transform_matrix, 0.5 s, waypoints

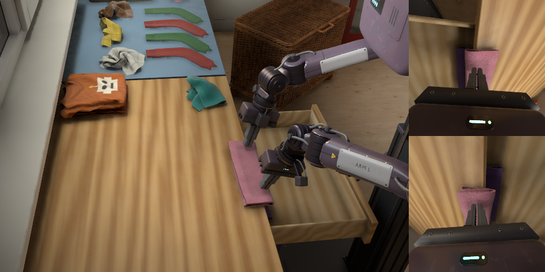R 348 -177 802, 30 19 -93, -95 -3 -31, 3. L 337 4 804, 32 -17 -93, 95 3 32, 2. Base. Camera 645 842 1717, -12 -75 -65, -99 13 3
right matrix: 0.089 -0.949 0.303 0.348 -0.981 -0.031 0.193 -0.177 -0.174 -0.314 -0.933 0.802; gripper: 0.003
left matrix: 0.029 0.947 0.321 0.337 0.985 0.027 -0.168 0.004 -0.168 0.321 -0.932 0.804; gripper: 0.002
base: 0.000 0.000 0.000

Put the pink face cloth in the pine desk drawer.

right matrix: 0.112 -0.829 0.548 0.319 -0.980 -0.002 0.197 -0.177 -0.162 -0.559 -0.813 0.812; gripper: 0.021
left matrix: 0.104 0.826 0.554 0.311 0.981 0.005 -0.192 0.005 -0.162 0.564 -0.810 0.813; gripper: 0.022
